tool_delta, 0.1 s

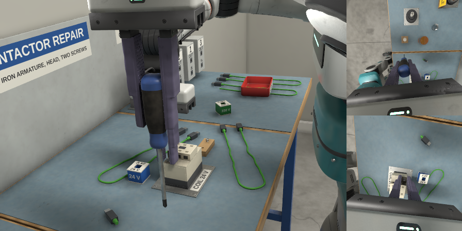R -42 401 702, 0 100 0, -91 0 42, 19. L -36 192 441, 0 100 0, -95 -1 31, 29. Base. Camera 478, -3 40 92, 100 7 0

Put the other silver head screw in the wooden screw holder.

R500500500500500500481 L500500499500500500471
